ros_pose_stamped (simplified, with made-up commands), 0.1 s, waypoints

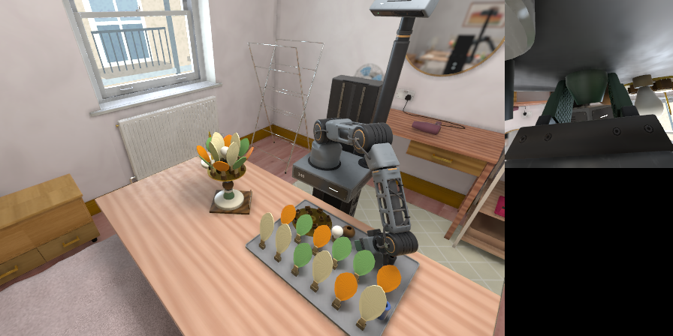R 332 337 827, -37 -52 -77, 82 -58 0, 51. Base. Camera 1068 467 1573, -61 -58 -54, -69 73 -1
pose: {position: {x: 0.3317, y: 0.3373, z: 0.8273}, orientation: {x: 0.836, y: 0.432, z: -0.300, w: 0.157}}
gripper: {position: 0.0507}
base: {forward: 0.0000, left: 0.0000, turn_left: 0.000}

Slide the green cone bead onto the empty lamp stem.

pose: {position: {x: 0.3179, y: 0.3376, z: 0.8767}, orientation: {x: 0.836, y: 0.431, z: -0.301, w: 0.156}}
gripper: {position: 0.0448}
base: {forward: -0.0005, left: 0.0000, turn_left: 0.000}
